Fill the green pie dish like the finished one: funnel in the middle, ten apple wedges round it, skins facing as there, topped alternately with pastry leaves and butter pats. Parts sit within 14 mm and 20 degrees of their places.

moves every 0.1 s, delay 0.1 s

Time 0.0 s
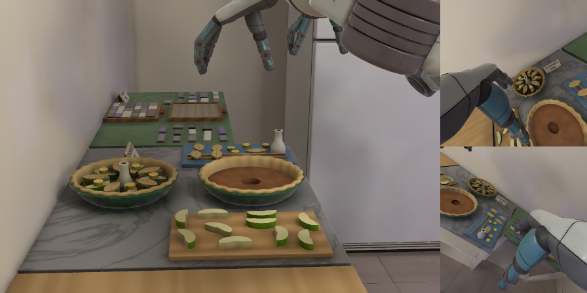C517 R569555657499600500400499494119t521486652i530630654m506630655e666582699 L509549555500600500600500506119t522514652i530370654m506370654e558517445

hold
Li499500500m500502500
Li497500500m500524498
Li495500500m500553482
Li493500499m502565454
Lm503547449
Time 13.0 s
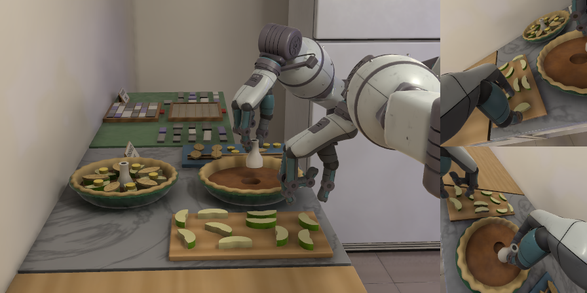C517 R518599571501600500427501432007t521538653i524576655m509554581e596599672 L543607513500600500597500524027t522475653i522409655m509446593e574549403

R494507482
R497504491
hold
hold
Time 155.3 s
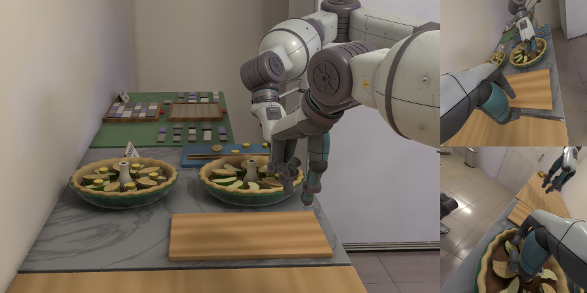C517 R533615559500600499509499400005t524539634i527572636m509555584e588538676 L533590477500600500554500416014t521466653i523417655m508446593e620536369

hold
hold
Rt501502499
R500499500t500501500i500499500
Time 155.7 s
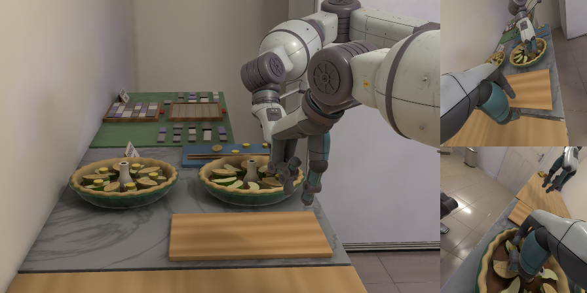C517 R533615560500600499508499400005t524539634i527572636m509555584e588538676 L533590477500600500554500416014t521466653i523417655m508446593e620536369

Rt500499500i500501500
hold
Rt500498500i500502500
Rt500497500i499506500m500500504
Rt500494500i499509499m500499506
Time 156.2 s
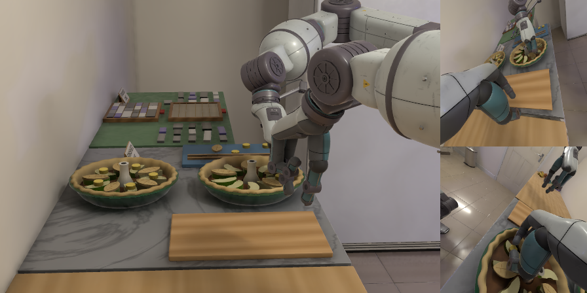C517 R533615560500600499508499400007t524537634i527574636m509555584e588538676 L533590477500600500554500416014t521466653i523417655m508446593e620536369

Rt500492499i499510499m500499506
R499495501500501500500t500495500m500500504
R498491504500503500500t500499500m500500503
R494487512501508500500e512494509
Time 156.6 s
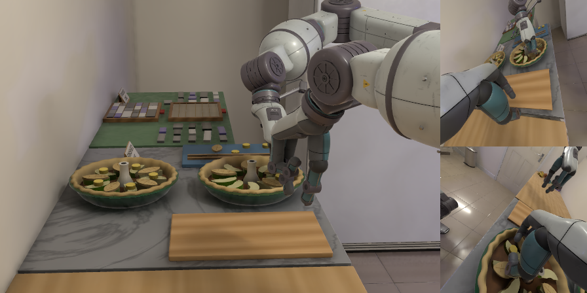C517 R533614560500600499508499400019t524530633i526585635m509554591e589537677 L533590477500600500554500416014t521466653i523417655m508446593e620536369

R491488522501514500500t500501500m500500501e520493514
R485488535500522500500e531494521
R480492547500529500500e539501526
R475493557500536500500e545506528
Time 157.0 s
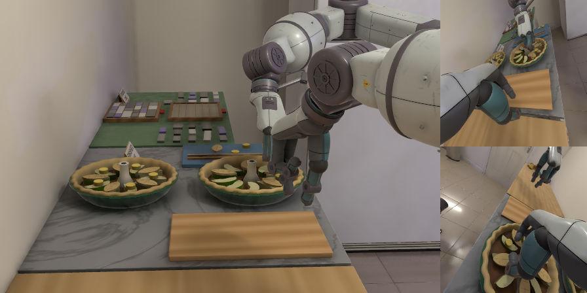C517 R529609570500600500484500401018t524531633i526585635m509554593e600536684 L533590477500600500554500416014t521466653i523417655m508446593e620535369

R473498562501539500500e546514528
R472501565501541501500
R471504565501542501500
R471507564501542501500
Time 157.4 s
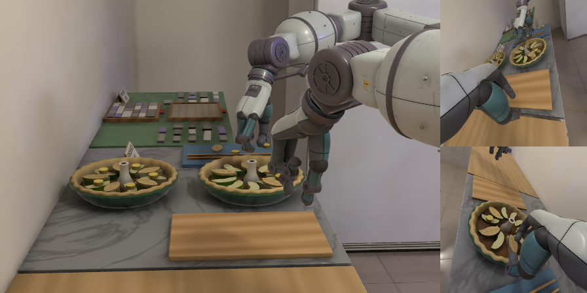C517 R519608592501600499442500419018t524531633i526585635m509554593e613540692 L533590477500600500554500416014t521466653i523417655m508446593e620535369

R471509564501542501500
R472511564502541501500
R473511562502539501500
R477510553502534501500
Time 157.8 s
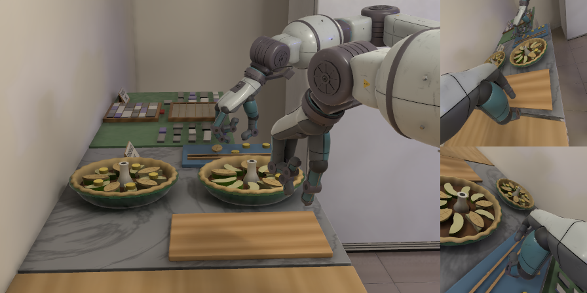C517 R508611618501600499407500464018t524531633i526585635m509554593e623545696 L533590477500600500554500416014t521466653i523417655m508446593e620535369

R481510543501528501500
R486509529501520501500
R491508518502512501500
R496504507502505500500
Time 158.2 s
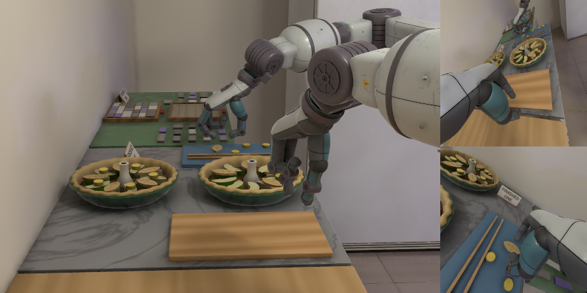C517 R501616637500600498400500505018t524531633i526585635m509554593e624547696 L533590477500600500554500416014t521466653i523417655m508446593e620535369

R499501502501502500500
hold
hold
R497506498501501500500t500498500i499502500
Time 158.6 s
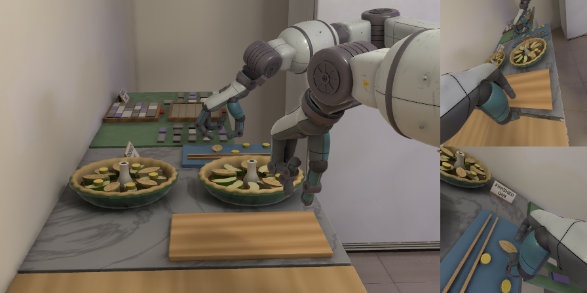C517 R500616638500600499400500508018t524531633i526585635m509554593e623547696 L533590477500600500554500416014t521466653i523417655m508446593e620535369

R495511495501502500500t500496500i499504500
R494515494501503500500t500497500
R494514495500503500500
R496512496500502500500
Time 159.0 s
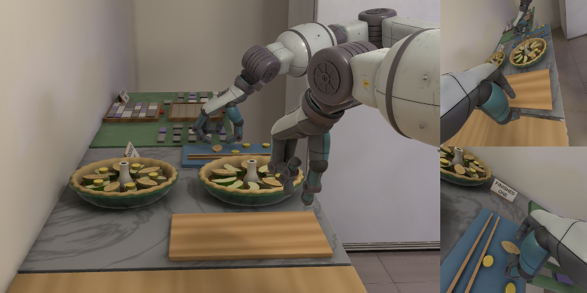C517 R498620636500600500401500512023t524528633i525589635m509554593e619547695 L533590477500600500554500416014t521466653i523417655m508446593e620535369

R499509499
R501505500
hold
hold
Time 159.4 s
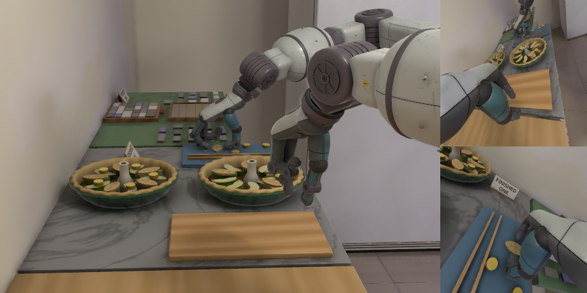C517 R497623636500600500401500513023t524528633i525589635m509554593e618547694 L533590477500600500554500416014t521466653i523417655m508446593e620535369

hold
R500500500t500504500i500497501
R500499500t500505500i500495501
R500499500
Ri501495500
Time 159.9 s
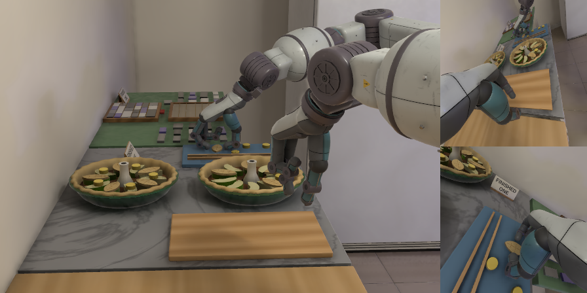C517 R498623636500600500401500513019t524531633i525586635m509554593e618547694 L533590477500600500554500416014t521466653i523417655m508446593e620535369

Rt500501500i501494500
Rt500501500i501494500
Rt500502500i500495500
Rt500503500i500494500
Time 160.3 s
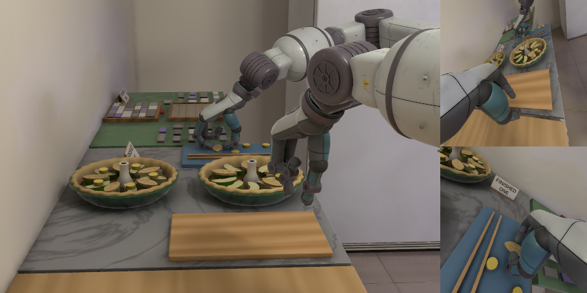C517 R498623636500600500401500513013t524534634i526579636m509554593e618547694 L533590477500600500554500416014t521466653i523417655m508446593e620535369

Rt500500499i500498499
R500500500t501502498i501497498m500500497
Rm500499496
Rt500504499i500497499m500500496
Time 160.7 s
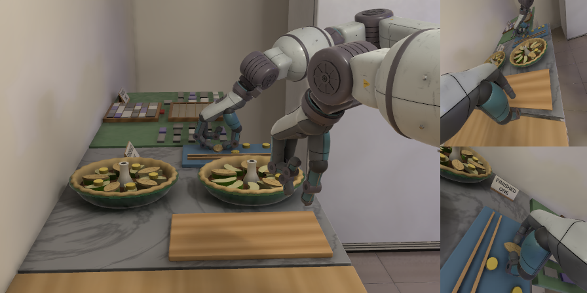C517 R498623636500600500401500513011t524534633i526577636m509554591e618547694 L533590477500600500554500416014t521466653i523417655m508446593e620535369

R500497500i500496499m500500496e500496500
R500495499m500500496
R500492496500496500500m500500496
R502492490500491500500
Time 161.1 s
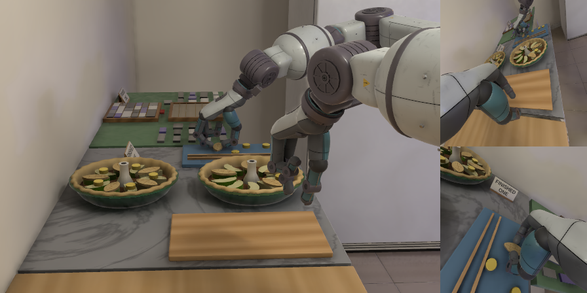C517 R498621635500600500401500511010t524535633i526576636m509554585e618546694 L533590477500600500554500416014t521466653i523417655m508446593e620534369

R503489481500482500500
R504488471500474500500
R506488462500465500500e494494497 Le500501500
R507488455499459499500e488493494
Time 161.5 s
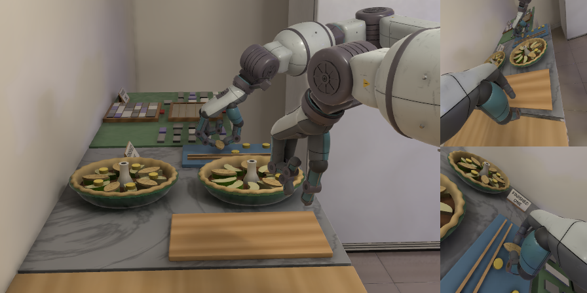C517 R499617627500600501401500484009t524535633i526576636m509554584e619546694 L533590477500600500554500416014t521466653i523417655m508446593e620534369

R506488453499457499500e482493491
R506489452499457499500e475494488
R506490452499456499500e469496485
R507489450498455499500e463496480
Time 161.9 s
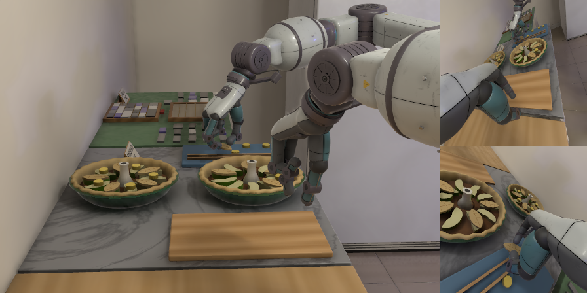C517 R502612606499600502432501427009t524536633i526576636m509554584e609542690 L533590477500600500554500416014t521466653i523417655m508446593e620535369

R507489448498453498500e456498474
R507489446499451499500e450499468
R508492444499449499500e446501462
R508493443499449498500e442502454
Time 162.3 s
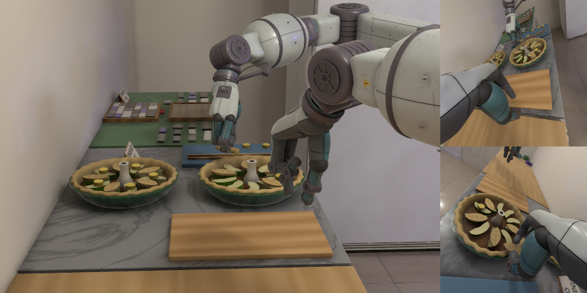C517 R504608588499600501483501401009t524536633i526576636m509554584e595542682 L533590477500600500554500416014t521466653i523417655m508446593e620535369

R508495442499449498500t500503499i501496499m500501499e441501447
R508498443500450498500e442503441
R508502447500452499500e447502439
R507508455500459499500
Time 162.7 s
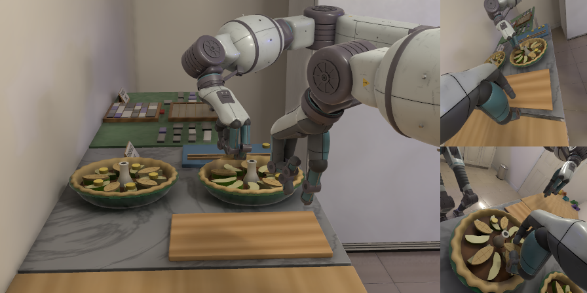C517 R507606566499600500550501413009t524536633i527575636m509555583e573542663 L533590477500600500554500416014t521466653i523417655m508446593e620535369

R505511464500468499500
R504512476501478499500
R503511486501487500500
R501506494500494500500
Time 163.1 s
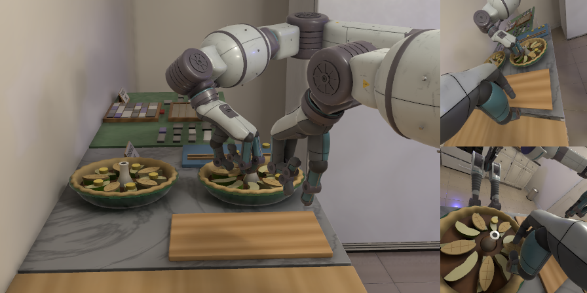C517 R509611552500600500581500442009t524536633i527575636m509555583e558546643 L533590477500600500554500416014t521466653i523417655m508446593e620535369

hold
hold
hold
R500503500500502500500
R500506499500504500500e502499503
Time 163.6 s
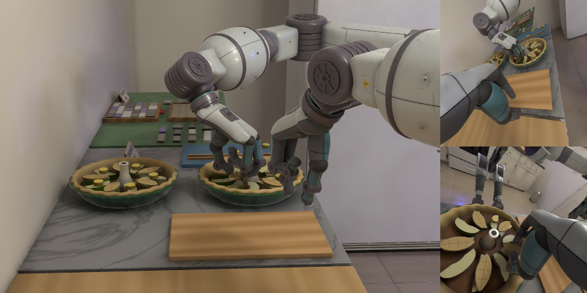C517 R509612552500600500582500443009t524536633i527575636m509555583e558546642 L533590477500600500554500416014t521466653i523417655m508446593e620535369

R500509499500504500500
R500509499500504500500
R500508499
R500507500
